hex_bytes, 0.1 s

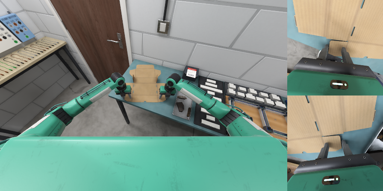R 159 654 416, -14 99 0, 99 14 -1, 45. L -135 655 422, 14 99 -1, 99 -14 -1, 45. Base. Head 0 56. Camera 671, 0 83 56, 100 0 0

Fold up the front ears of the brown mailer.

8027C97B780080080097F7F78357C0800800800989800800800800800
